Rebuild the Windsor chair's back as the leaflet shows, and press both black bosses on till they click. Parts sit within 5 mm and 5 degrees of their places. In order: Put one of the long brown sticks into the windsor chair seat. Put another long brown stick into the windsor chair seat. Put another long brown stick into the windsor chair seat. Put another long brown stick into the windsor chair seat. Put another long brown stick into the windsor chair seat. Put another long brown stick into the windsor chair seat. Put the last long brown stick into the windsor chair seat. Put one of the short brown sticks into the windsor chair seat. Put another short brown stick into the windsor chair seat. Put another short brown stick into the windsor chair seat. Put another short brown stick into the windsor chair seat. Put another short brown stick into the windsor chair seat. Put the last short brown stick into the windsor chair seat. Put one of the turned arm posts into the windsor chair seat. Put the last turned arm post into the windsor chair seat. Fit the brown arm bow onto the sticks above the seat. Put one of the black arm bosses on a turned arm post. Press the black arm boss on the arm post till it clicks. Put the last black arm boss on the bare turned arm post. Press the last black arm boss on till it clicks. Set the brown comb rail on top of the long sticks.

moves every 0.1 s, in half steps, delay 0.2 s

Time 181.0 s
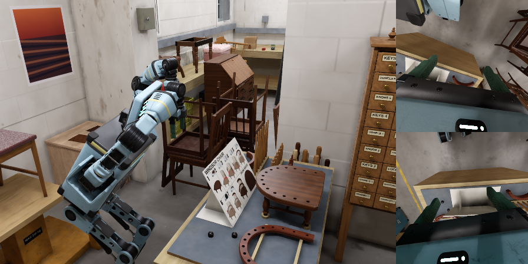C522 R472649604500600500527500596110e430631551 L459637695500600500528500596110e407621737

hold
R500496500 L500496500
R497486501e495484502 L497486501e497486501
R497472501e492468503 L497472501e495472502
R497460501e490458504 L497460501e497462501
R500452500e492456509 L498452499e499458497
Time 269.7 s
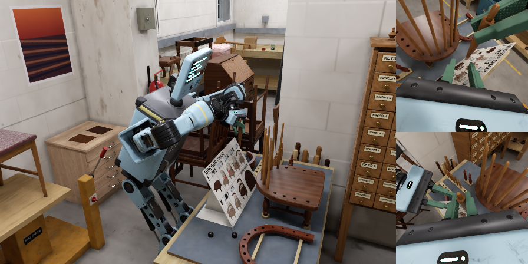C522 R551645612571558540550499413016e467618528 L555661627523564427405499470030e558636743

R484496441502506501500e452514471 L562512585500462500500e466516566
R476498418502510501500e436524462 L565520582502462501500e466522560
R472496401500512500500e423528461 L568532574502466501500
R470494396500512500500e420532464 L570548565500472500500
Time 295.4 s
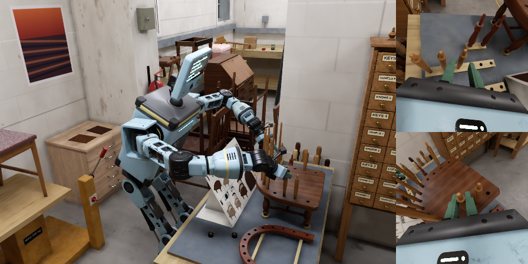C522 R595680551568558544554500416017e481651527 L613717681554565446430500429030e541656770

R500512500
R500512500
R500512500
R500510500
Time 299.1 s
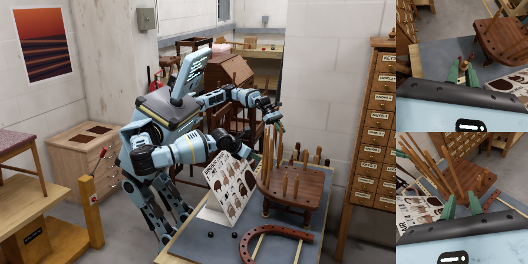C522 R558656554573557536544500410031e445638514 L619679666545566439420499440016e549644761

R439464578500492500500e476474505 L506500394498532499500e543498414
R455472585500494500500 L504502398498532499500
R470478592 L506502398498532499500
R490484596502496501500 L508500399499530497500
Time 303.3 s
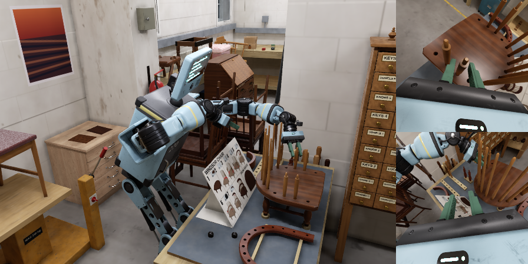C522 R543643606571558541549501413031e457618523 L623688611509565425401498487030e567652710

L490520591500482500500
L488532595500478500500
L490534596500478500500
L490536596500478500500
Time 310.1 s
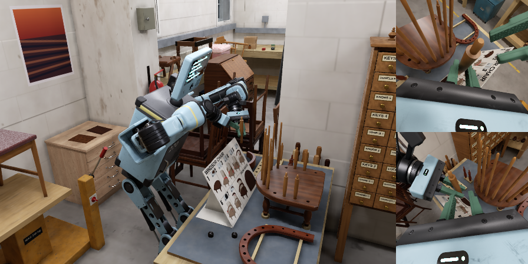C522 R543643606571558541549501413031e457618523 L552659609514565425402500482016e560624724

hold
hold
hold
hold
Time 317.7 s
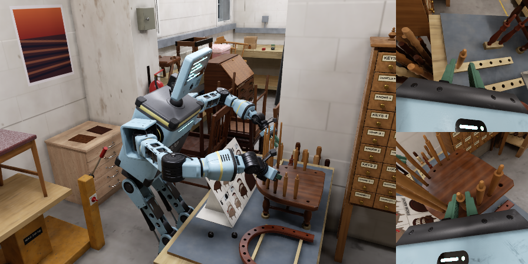C522 R586685558566558547557500418016e474651523 L623718703553566447430500429030e536654775

hold
hold
L514510488498500499500
L525520476
L530524471
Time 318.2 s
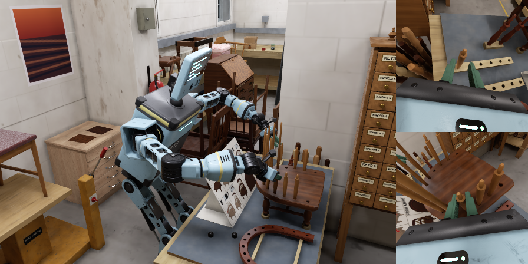C522 R586685558567558547557500418016e473651522 L623717703553566447430500429030e536654775

L527520477
L516512487
hold
hold
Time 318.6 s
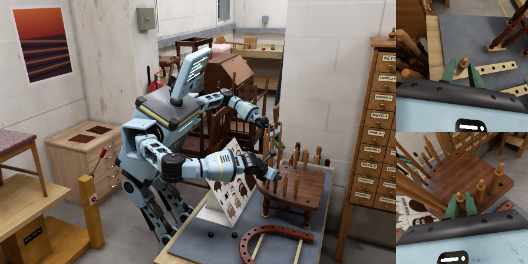C522 R586685558567558547557501418016e473651522 L629722697553565446429499429030e543655768

R500504500499498502514 L500498500500500500470
L501500498
hold
hold
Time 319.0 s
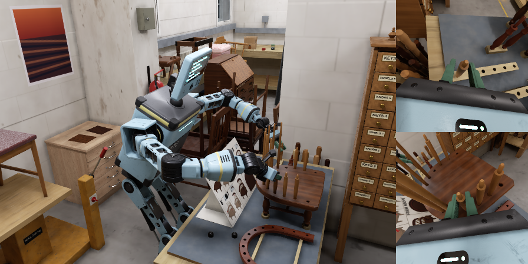C522 R586685558566558547558500418020e473651523 L630723697554565446430499429025e543655768

hold
hold
R485492489 L500476500
R466480477501502498500 L500448500
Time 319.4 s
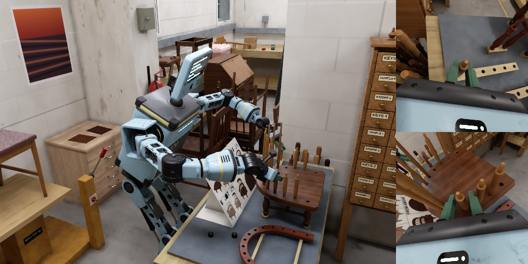C522 R586686558566559547558501418030e474651523 L630723697554565446430499429016e543655768

R450462470501506498500 L498424499
R442448473501508498500 L498412499500502500500
R442432484501512498500 L500402496500506500500e492476509
R444422494500514500500 L498396490502508501500
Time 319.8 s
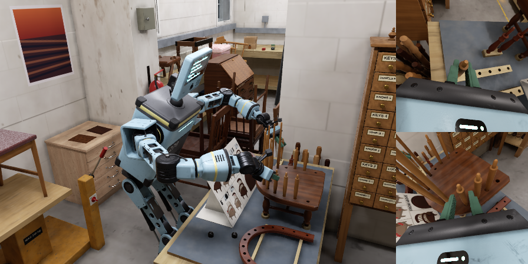C522 R578680553568558545555500417030e463648517 L630710697554565446429499429016e540652771

R442418504500514500500e437448489 L495390485502508501500e497484501
R437424510501512498496e464468498 L494396478500510500500e505476493
R433432524501508498500e438470493 L489416454500516500500
R430440538e441468497 L483436423500522500500
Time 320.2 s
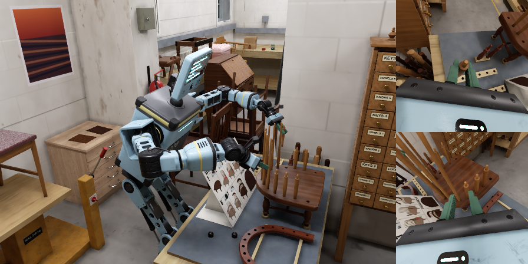C522 R565663552573557538546500411030e449639514 L629687694550565443425499433016e540647771

R428446552503498497500e449482498 L477466401500524500500
R432460563503494497500e455490498 L473492393500526500500
R442462571502492496500 L472500391500526500500
R451462579503494499500 L472502392500526500500
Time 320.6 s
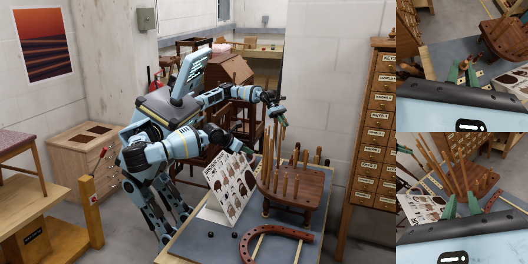C522 R549651561575555537545500411026e437634514 L625676676540565436415499447016e548642762

R467466584503494499500 L472502391498526499500
R483470586 L474500391498526499500
R498474588 L474500391498526499500
R508476588500498500500e559466519 L472500392500528500500
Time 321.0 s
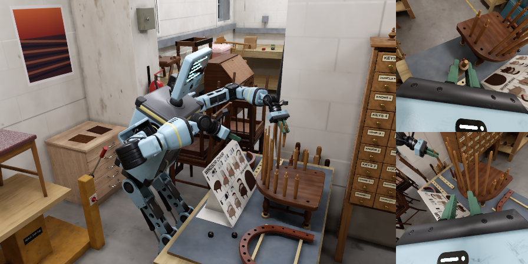C522 R540644576574554541548500412026e436631514 L620676655528565429407499462016e554640752

R515478589e566464524 L472502392500528500500
R516480585 L475502396498524499500
R513482571 L482510410497516501500
R509488550e544490519 L491518429500510500500
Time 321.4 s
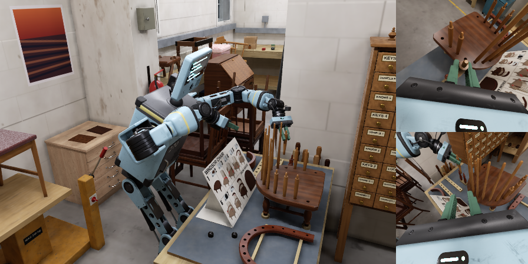C522 R541639595574554541549500413026e448623519 L615676631513565425402499483016e562641734

R504494526e527504507 L498522443e509504447
L502522455
L502510475
hold
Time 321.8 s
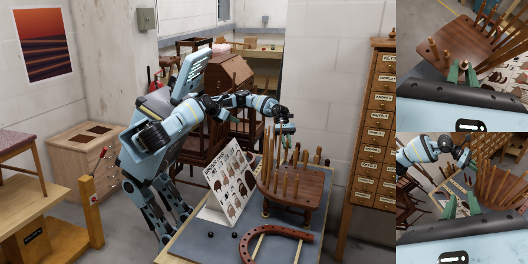C522 R543636607574554541549500413026e457618523 L613680613506564424400499492016e566643717

R499500502
hold
hold
L500500500
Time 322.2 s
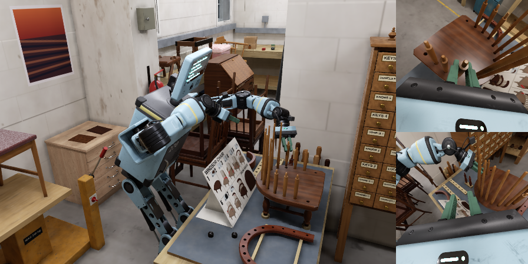C522 R543636607574553541549500413026e457619523 L613681611506564424400499491016e566644716

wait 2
L500502500
L501506498497500501500
L501510498
L500510500
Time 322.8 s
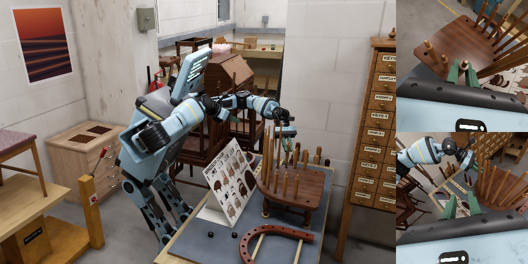C522 R543636607574553541549500413026e457619523 L613682611506564423400498491016e566644717

L500510500
L500512500
L500510500
L500510500
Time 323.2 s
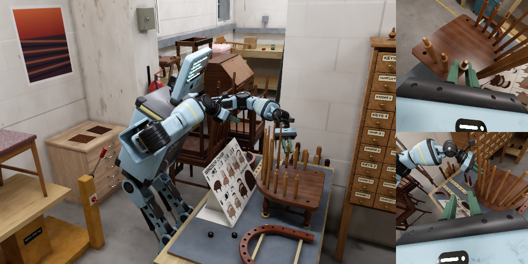C522 R543636607574553541549500413026e457619523 L613684611506564423400498491016e567646717

L500510500
L500510500
L500510500
L500510500
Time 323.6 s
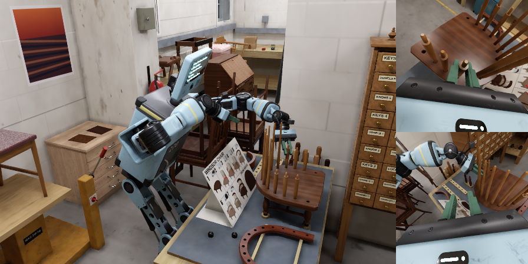C522 R543636607574553541549500413026e457619523 L613686611506564423400498491016e567647717

L500510500
L500510500
L500508500
hold
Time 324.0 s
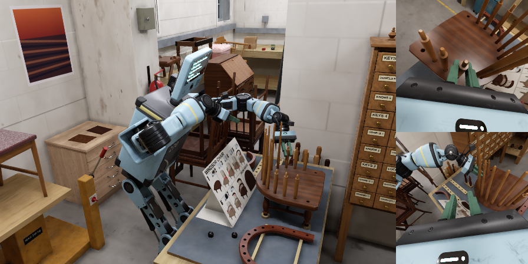C522 R543636607574553541549500413026e457619523 L613689611506564423400498491016e567648717

hold
L500502500500498500514
hold
hold
hold
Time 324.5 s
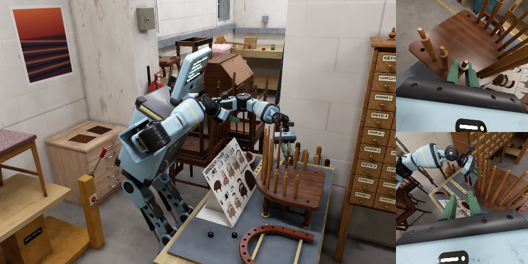C522 R543636607574553541549500413026e457619523 L613689611506563423400498491018e567648717

L498496510
L498488532
L500490556500496500514
L506506574499488502500
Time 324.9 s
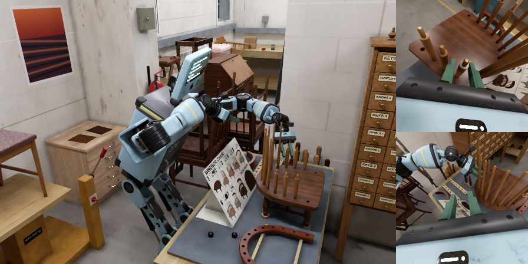C522 R543636607574553541549500413026e457619523 L612689612506564423400498490030e566647720

L511526581501478503500
L516544581502468501500
L519556578502464501500e480482557
L521560578502464501500
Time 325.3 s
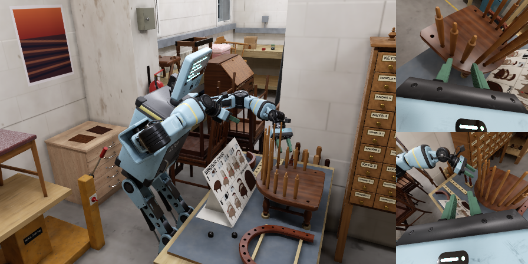C522 R543636607574553541549500413026e457619523 L614690626513564424402498481044e564647732

L520556576502466501500
L519558573502466501500
Re500500500 L521558568500468500500e488506528
L523566559500470500500e490538528
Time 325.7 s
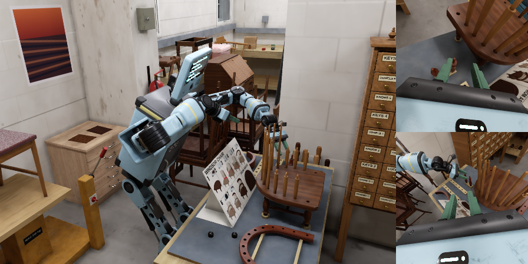C522 R543636607574553541549500413026e457618523 L618704646535565433412498453044e559643744

L525576543502476501500
L528580521500486500500
L528576501500494500500
L520562493
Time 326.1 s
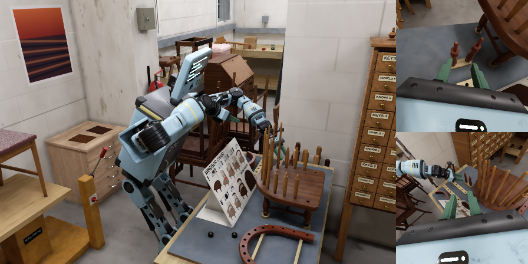C522 R543636607574553541549500413026e457618523 L622717657547565440422499437044e558649748

L514542493
L508520497
Le502498496
hold
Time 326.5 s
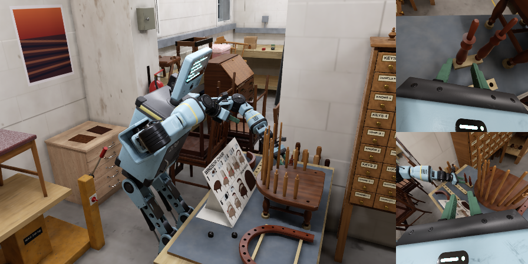C522 R543636607574553541549500413026e457618523 L627731656548566442424499435044e560658742

hold
hold
hold
hold
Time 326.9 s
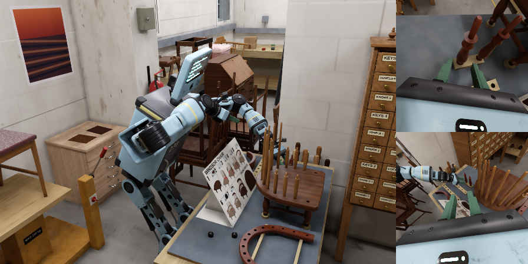C522 R543636607574553541549500413026e457618523 L627731656548566442424499435044e560657742

L512510488
L524520473501500498500
L527524468
L525522472
L515512485
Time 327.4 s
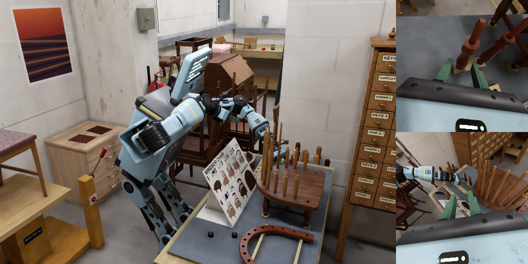C522 R543636607574553541549500413026e457618523 L630734653549565442423500436044e562659738

hold
L502500501
L502500501500500500460
L500500500500500500460
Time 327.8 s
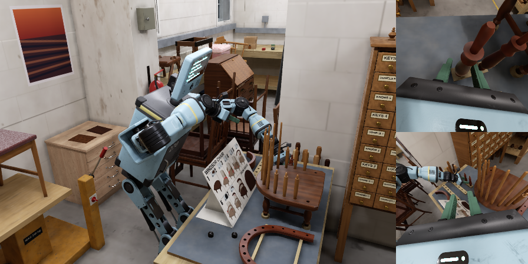C522 R543636607574553541549500413026e457618523 L633736650549565442424500436044e564660732

L500500500500500500460
L500500500500500500472
hold
hold
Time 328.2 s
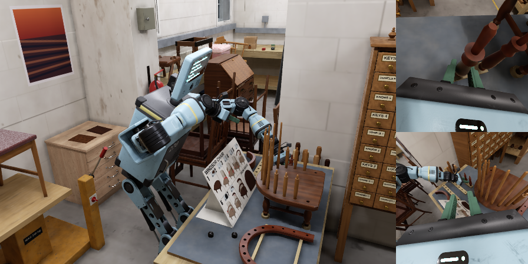C522 R543636607574553541549500413026e457618523 L633736650549565442424500436026e564660732

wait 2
L499478502e501480503
L499452502e500470511
L491430501e494466526
L481418499e491464531
L470406498e487458536
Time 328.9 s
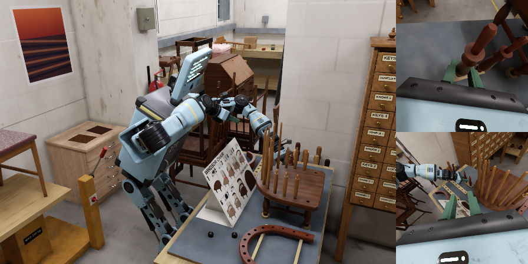C522 R543636607574553541549500413026e457619523 L633730650549565442424500435026e564656733

L461406499500502500500e484458539
L454404500e482458538
L448412500500504500500e481460535
L444410500500506500500e477460534
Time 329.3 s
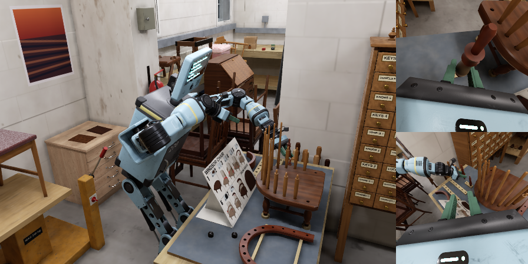C522 R543636607574554541549500413026e457619523 L624707649548565442423500436026e560645743

L435414501500508500500
L428424502500512500500
L423430502500514500500
L419430503500516500500
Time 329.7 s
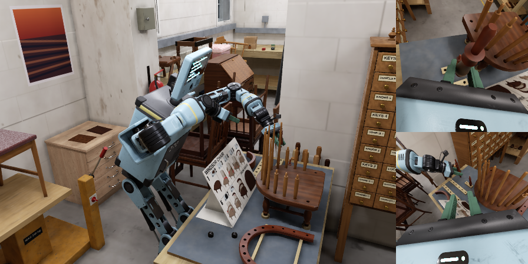C522 R543636607574553541549500413026e457618523 L613690649546565439420500440026e555639750

L417432502502518501500e474480530
L417432502501518503500e475480528
L418432500499516502500e476482527
L417438491500516500500e486488513
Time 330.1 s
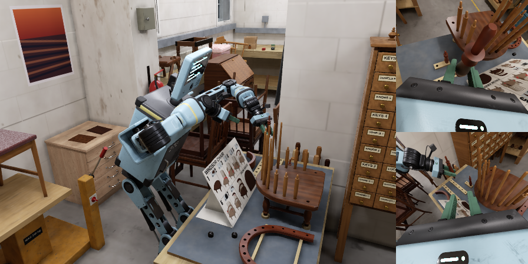C522 R543636607574553541549500413026e457618523 L595674649538565434414500450026e549635758

L415446475500518500500e499490497
L422460454499518502500
L432476439499516502500
L442490428500514500500
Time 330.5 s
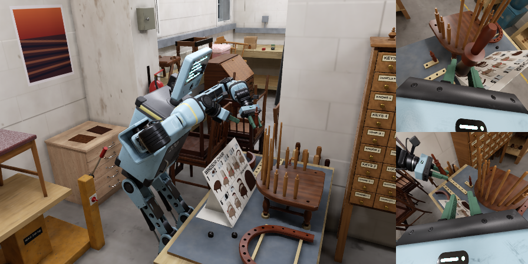C522 R543635607574553541549500413026e457618523 L575660644528565429407499462026e547631758

L447500419500514500500e530464430
L450504418500514500500e526464422
L452502419500512500500e523466421
L452502419500512500500
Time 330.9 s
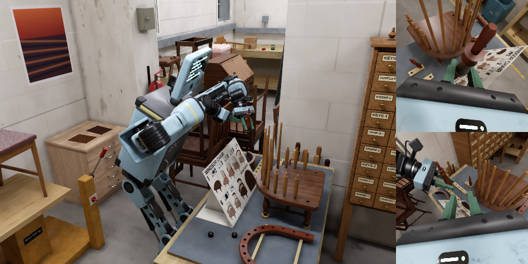C522 R543636607574553541549500413026e457618523 L564659629521565427404499471026e552625748

L453502421498512499500
L461502433498510499500
L470502453500508500500
L486500477e501492472
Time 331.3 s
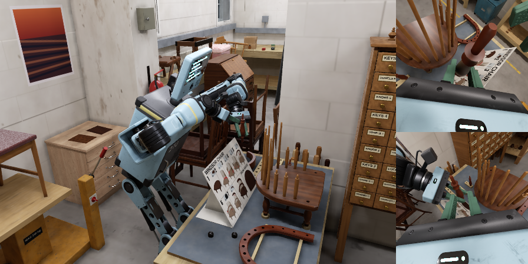C522 R543636607574553541549500413026e457618523 L553660610514565425402500481026e558619726

L496500494e498492495
hold
hold
hold
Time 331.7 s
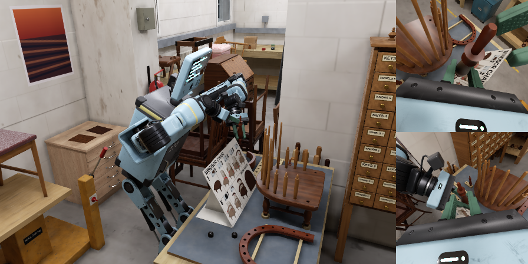C522 R543636607574553541549500413026e457618523 L551660607513565425402499482026e558618723

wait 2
R517500511
R535500521501500498500
R541502526
R536500522502498496500
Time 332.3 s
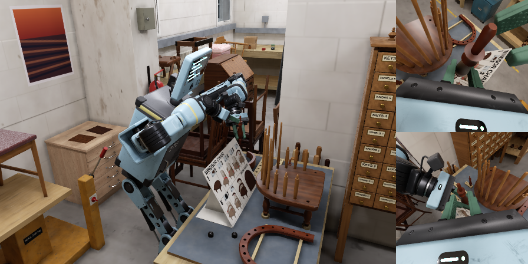C522 R545635608574553542549500413026e461618525 L551660606513565425402499482026e558618723

R521498513
R505500504
hold
R500500500500500500474
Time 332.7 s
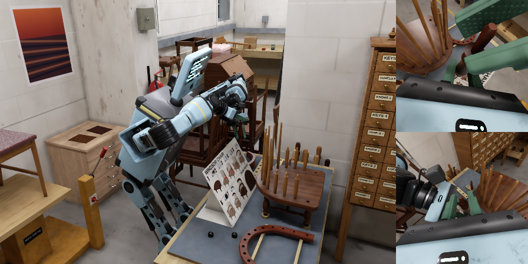C522 R552636612574552543550500413026e466618528 L551660606513565425402499482026e558618723

hold
R500500500
hold
hold
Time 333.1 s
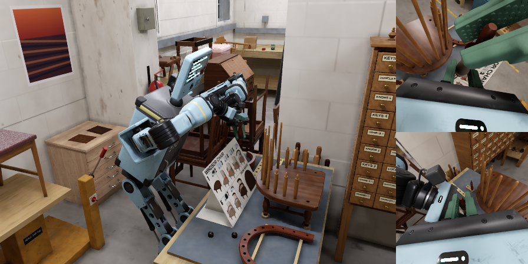C522 R552636612574552543550500413008e466618528 L551660606513565425402499482026e558618723

hold
L500500500500500500518
hold
hold
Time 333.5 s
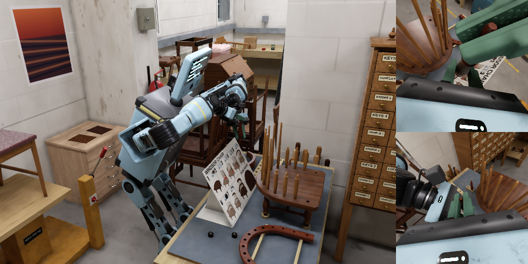C522 R552636612574552543550500413008e466618528 L551660607513565425402499482027e558618723

hold
L497500512
L495500533
L500500556498496499500
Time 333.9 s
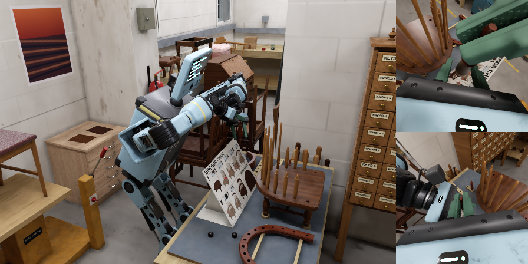C522 R552636612574552543550500413008e466618527 L551660607513565425402499482044e558618724

L510502574496490498500
L524504577496480498500e480514578
L541506574494470500500e478516573
R497500488500502500500 L549508569493466497500e479522565
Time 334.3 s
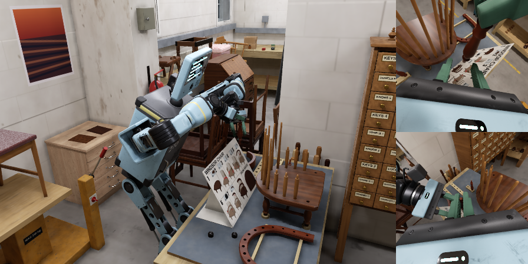C522 R552636612574552543550500413008e466618527 L552660620518563425403500477044e556621735

R491500466500504500500 L552508567493466497500
R482498440499508502500 L554508568493466497500
R477498416499510502500e436518466 L557510565493466497500
R471498403500510500500e426528464 L566518560494466498482
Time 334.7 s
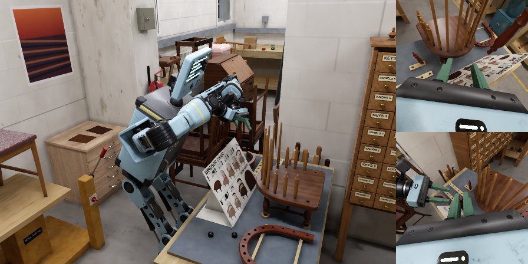C522 R550636605576552540547500412008e460620524 L564662638540558429413500450044e550628753

R469498398499512502500e425534466 L578528552494470498500
R475500396499514502500e427530473 L587538537494476498500
R481500396499514502500 L590544514496484498500
R498504397499518502500 L588550496e517516481
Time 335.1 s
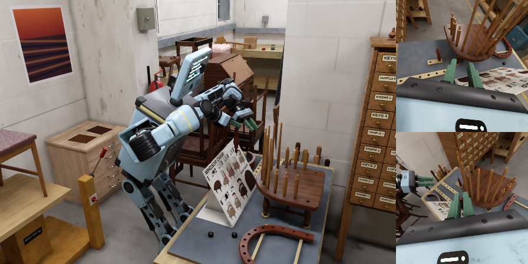C522 R543635583579552533539500408008e444626517 L581668649556554438426499432026e547636761

R521508398500526500500 L587554485501498498500e522512473
R538512414500530500500 L587556480e527514468
R546512437500528500500 L587556478e528516464
R555516452500524500500 L580558480500500500500e529520462
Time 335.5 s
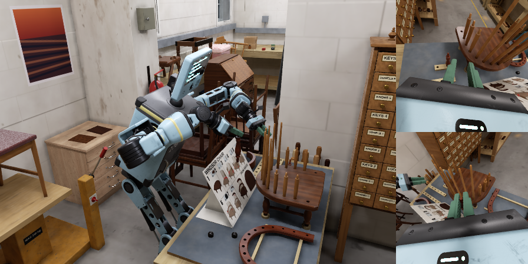C522 R546636564582553521525500403008e438630515 L597678648559554440429499430026e550639757

R567520450500524500500e523496501 L569564481e525524461
R578524448500524500500e556494511 L554568479e524528463
R585532453497518501500e566502513 L540574482e520538467
R590534462498510499500e565504515 L529564484e516536472
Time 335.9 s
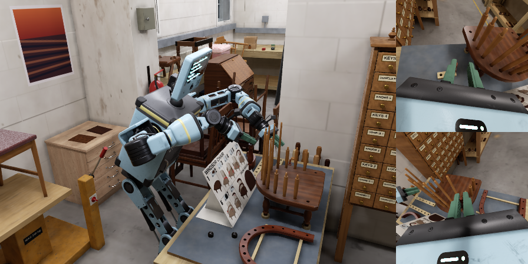C522 R559641552585553506506501400008e444629516 L614693645559554440429499430026e556643749

R590544466e565512515 L519562491e513536479
R589540470501502498500 L512534492
R589542470 L504516495
R589542470
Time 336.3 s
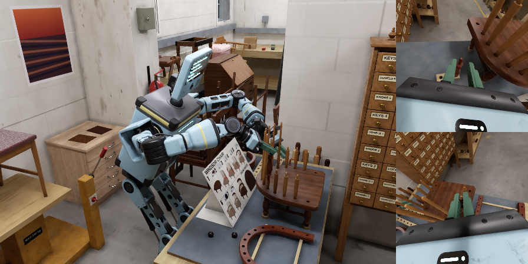C522 R581650543584553500499500400008e462631520 L620707642559554440429500430026e560651742

R589542470
R590542473
R589542475
R580540486
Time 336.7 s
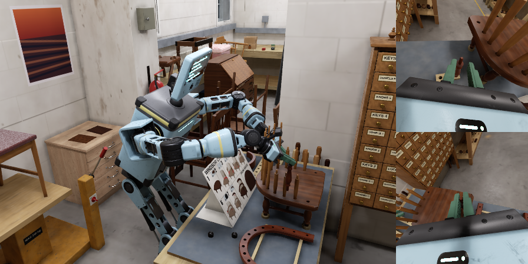C522 R598658537584554500499501400008e474635525 L620707642559554440429500430026e561652742

R566536502
R552528515
R540524523
R526518520
